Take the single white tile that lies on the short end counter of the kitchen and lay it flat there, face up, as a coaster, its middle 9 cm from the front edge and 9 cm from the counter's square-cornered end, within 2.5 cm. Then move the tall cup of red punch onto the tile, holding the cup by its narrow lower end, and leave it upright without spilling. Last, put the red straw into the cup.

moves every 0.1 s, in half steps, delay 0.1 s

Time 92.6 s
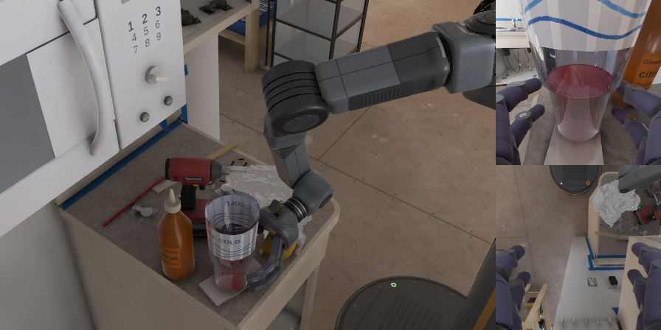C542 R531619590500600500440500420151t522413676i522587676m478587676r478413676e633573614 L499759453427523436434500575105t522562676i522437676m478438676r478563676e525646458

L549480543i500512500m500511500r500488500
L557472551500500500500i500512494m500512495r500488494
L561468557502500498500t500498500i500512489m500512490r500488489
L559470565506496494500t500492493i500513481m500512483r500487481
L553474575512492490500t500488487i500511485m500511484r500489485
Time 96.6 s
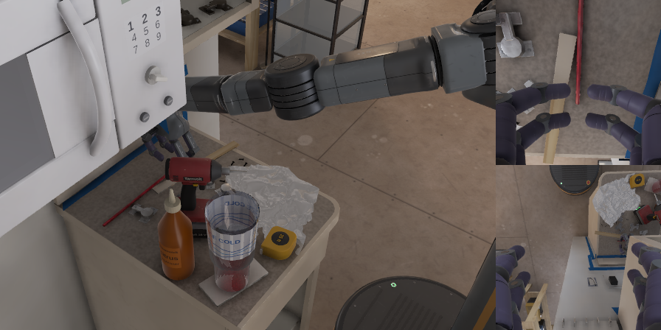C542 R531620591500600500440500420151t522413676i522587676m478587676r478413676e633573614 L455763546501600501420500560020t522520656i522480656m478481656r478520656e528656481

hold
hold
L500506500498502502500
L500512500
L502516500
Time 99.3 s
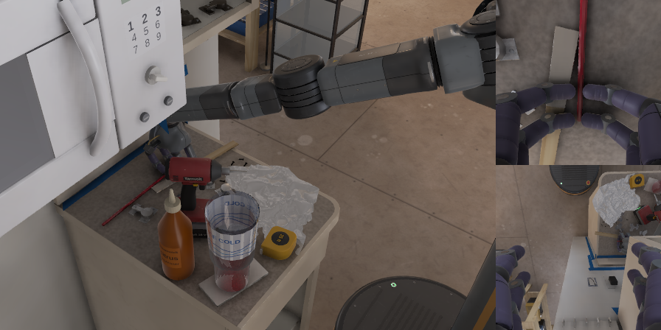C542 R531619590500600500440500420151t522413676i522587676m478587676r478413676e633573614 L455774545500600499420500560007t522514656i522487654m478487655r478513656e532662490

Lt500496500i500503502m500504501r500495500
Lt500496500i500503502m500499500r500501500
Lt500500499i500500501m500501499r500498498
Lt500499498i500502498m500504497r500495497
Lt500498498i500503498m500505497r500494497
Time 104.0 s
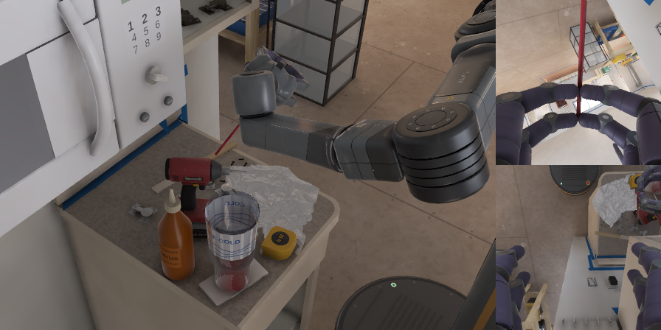C542 R531619590500600500440500420151t522413676i522587676m478587676r478413676e633572614 L525680531527539588421457543000t522511655i522491654m478490655r478510656e567618391

L501416436524494476500t500499500
L497420432522492478500
L493424426520490478500
L489430420518490478500
L485438412516490478500e566486487
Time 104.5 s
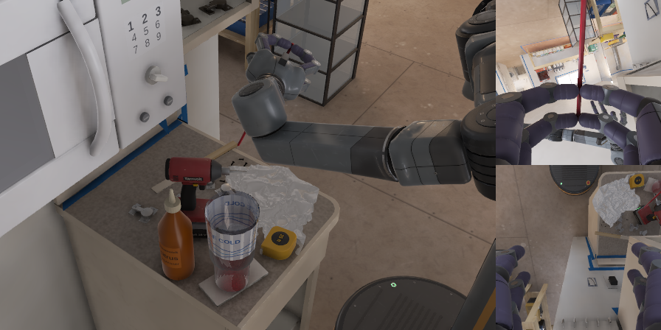C542 R531619590500600500440500420151t522413676i522587676m478587676r478413676e633573614 L526657513525516595410468529000t522511655i522491654m478490655r478510656e586610385

L479446408514488480500
L471456406510490482500
L467464405506490482500
L460472403504490484500
L456478403502490486500
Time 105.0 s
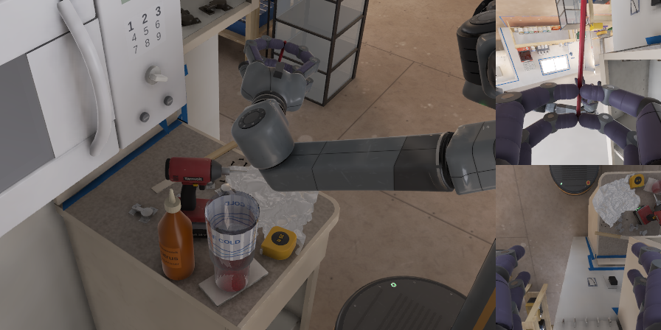C542 R531619590500600500440500420151t522413676i522587676m478587676r478413676e633573614 L520643489517503599403484517000t522511655i522491654m478490655r478510656e602605383

L455484405500492486500
L453490407500492486500i500504497
L451500417500494488500
L451506431500494492500
L455510447500494494500
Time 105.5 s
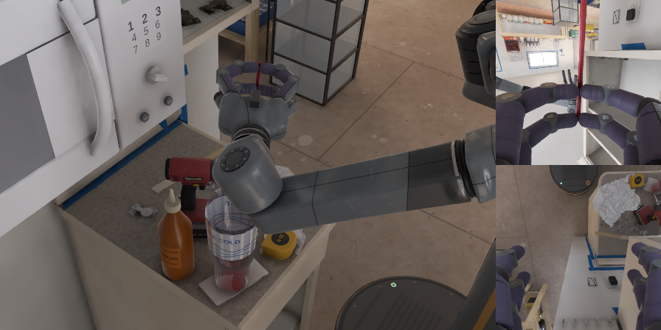C542 R531619590500600500440500420151t522413676i522587676m478587676r478413676e633573614 L507639464509501600400496509000t522511655i522491654m478490655r478510656e602603384

L461512463502496496500
L476510480
L490504494
L498500500500500498500
hold
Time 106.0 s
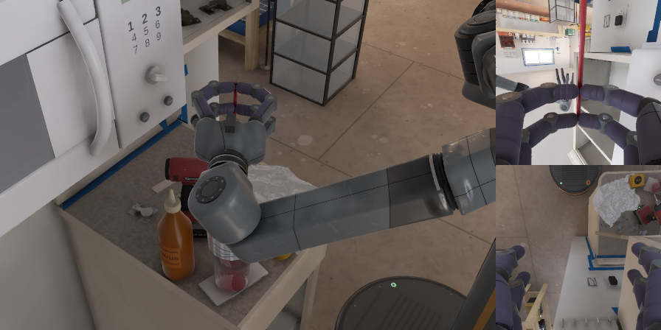C542 R531619590500600500440500420151t522413676i522587676m478587676r478413676e633573614 L499642455506500600400499506000t522511655i522491654m478490655r478510656e596605384

hold
L502508500
L500522500
L500538500
L500550500
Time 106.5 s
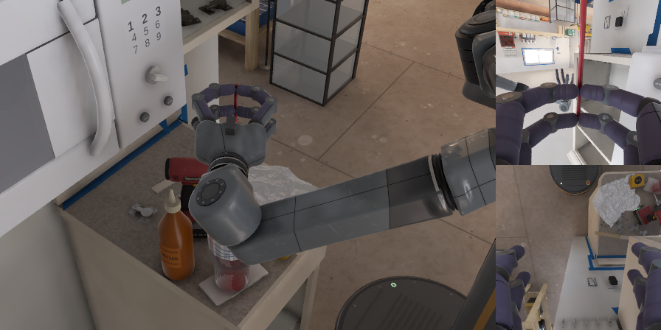C542 R531619590500600500440500420151t522413676i522587676m478587676r478413676e633573614 L499644455506500600400500506000t522511655i522491654m478490655r478510656e595605384

L500560502498500502500
L500570502
L502578502498500500500e478524500
L502580502496500500500
L500580504
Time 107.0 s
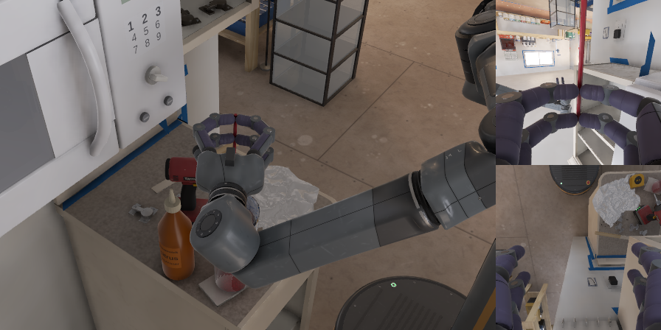C542 R531619590500600500440500420151t522413676i522587676m478587676r478413676e633573614 L499661455506501600400500506000t522511655i522491654m478490655r478510656e589609384

L500582504494500500500
L500582504494500500500
L500582504494498500500r500493496
L500578504494498500500
L502574504492500500500
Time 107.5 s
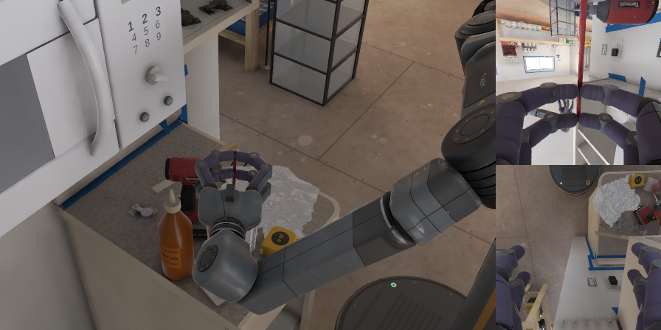C542 R531619590500600500440500420151t522413676i522587676m478587676r478413676e633573614 L499684456506504600400500506000t522511655i522491654m478490655r478510656e580615386

L502566504
L500556502494500500500
L500542504
L502532504496500500500m500504498
L502518502
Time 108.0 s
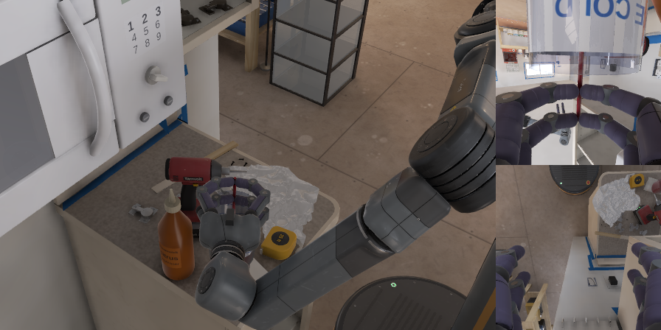C542 R531619590500600500440500420151t522413676i522587676m478587676r478413676e633573614 L499701457506509599400500506000t522511655i522491654m478490655r478510656e572620389

hold
L500500500
L500500500
Li500504498r500494496
Li500502499m500502499r500497498
Lt500501500i500499500m500499500r500501500
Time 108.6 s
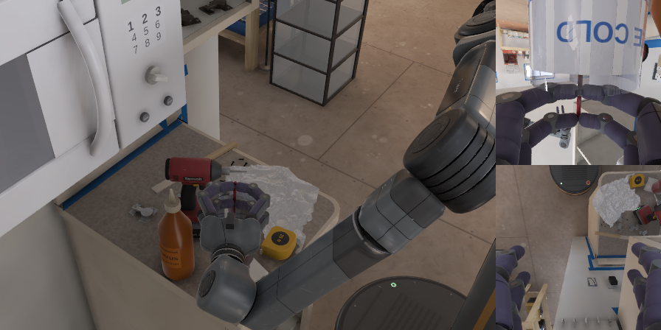C542 R531619590500600500440500420151t522413676i522587676m478587676r478413676e633573614 L499703457506510599400500506000t522511655i522491654m478490655r478510656e571620390

Lt500502500i500498500m500498500r500502500
Lt500503500i500497500m500497500r500503500
Lt500507500i500492500m500492500r500508500
Lt500515501i500484501m500485500r500515500
Lt500515502i500484502m500484501r500516500
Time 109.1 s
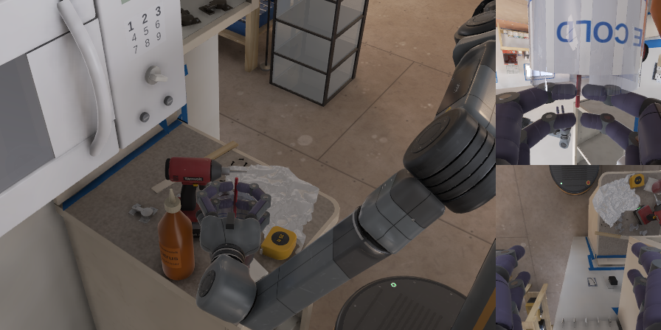C542 R531619590500600500440500420151t522413676i522587676m478587676r478413676e633573614 L499703457506510599400500506008t522514656i522488654m478487655r478514656e571620390

Lr500511500
Li500494501
Lt500501499m500498500
hold
hold
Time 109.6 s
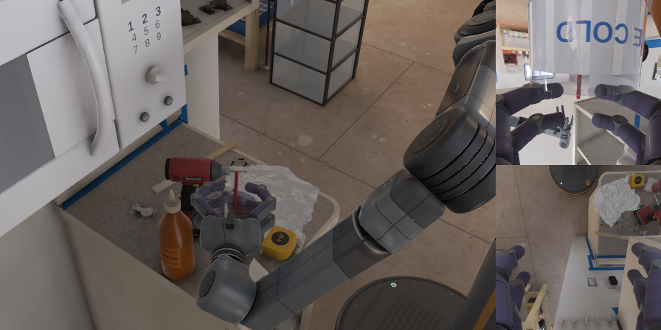C542 R531619590500600500440500420151t522413676i522587676m478587676r478413676e633573614 L499703457506510599400500506039t522529656i522471656m478471656r478529656e571620390

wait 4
L500498492
L500494482
L500490468
L499486458
L497482448
L497476438500500500500
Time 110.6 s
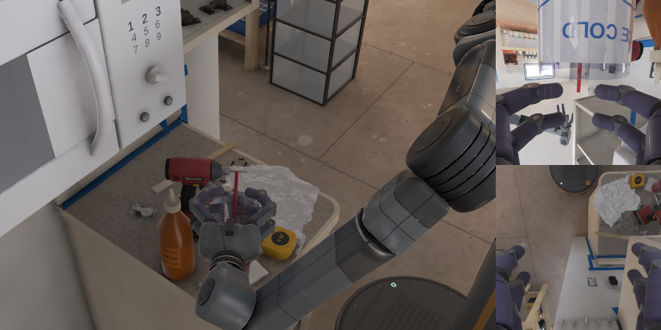C542 R531619590500600500440500420151t522413676i522587676m478587676r478413676e633573614 L498701450506510599400500506039t522529656i522471656m478471656r478529656e572619389

L497472432e514500494
L497466432e516498494
L497464436
L497466444
L497472456
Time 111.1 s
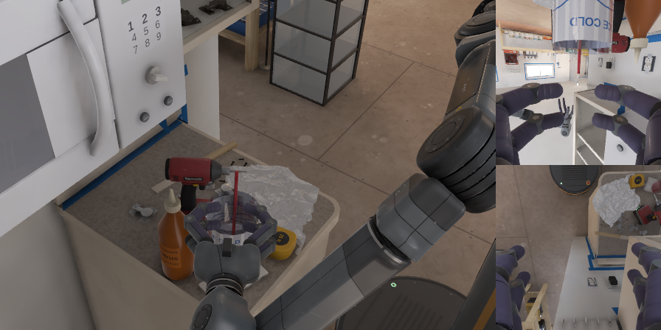C542 R531619590500600500440500420151t522413676i522587676m478587676r478413676e633573614 L498693432506511599400500506039t522529656i522471656m478471656r478529656e575618388

L497476466
L500484478
L500494490
hold
hold
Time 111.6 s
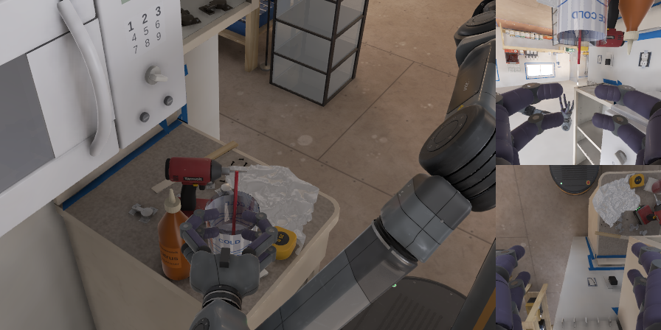C542 R531619590500600500440500420151t522413676i522587676m478587676r478413676e633573614 L497688424506511599400500506039t522529656i522471656m478471656r478529656e575618388

hold
hold
hold
hold
hold
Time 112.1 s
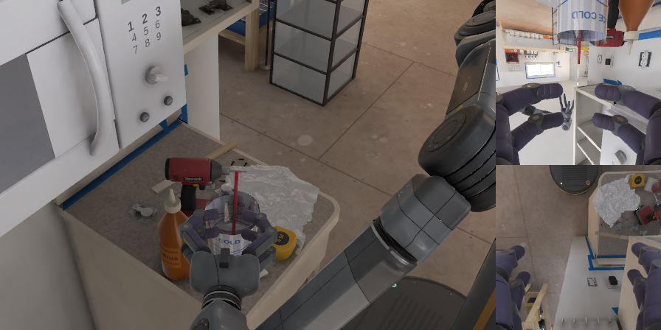C542 R531619590500600500440500420151t522413676i522587676m478587676r478413676e633573614 L497688424506510599400500506039t522529656i522471656m478471656r478529656e575618388

hold
hold
hold
hold
hold
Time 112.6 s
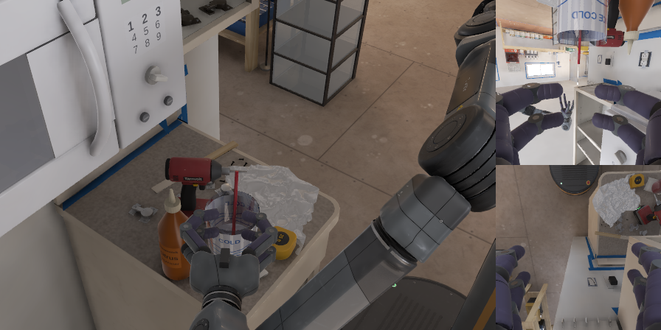C542 R531619590500600500440500420151t522413676i522587676m478587676r478413676e633573614 L497688424506510599400500506039t522529656i522471656m478471656r478529656e575618388

done
